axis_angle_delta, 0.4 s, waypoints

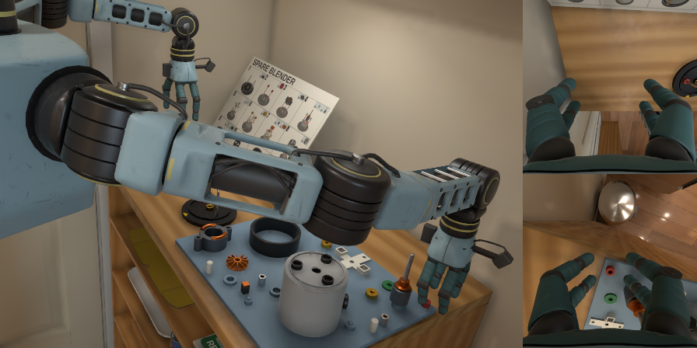R 541 -523 47, 0 -5 -100, -100 -3 0, 41, tips 19 -28 131, 19 29 131, -19 28 131, -19 -28 131. L 584 233 161, 0 0 -100, -31 -95 0, 91, tips 18 53 131, 19 -54 131, -19 -53 131, -19 53 131. Base. Camera -208 -672 577, 71 55 -44, 65 -75 10

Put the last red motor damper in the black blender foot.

right position: 0.0 -0.3 -2.0; gripper: 2.6; thumb: 0.0 0.8 0.0; index: 0.0 -0.8 0.0; middle: 0.0 -0.8 0.0; ring: 0.0 0.8 0.0
left position: 0.0 0.0 0.0; gripper: 9.1; index: 0.0 0.0 0.0; middle: 0.0 0.0 0.0; ring: 0.0 0.0 0.0
base: 0.0 0.0 0.0
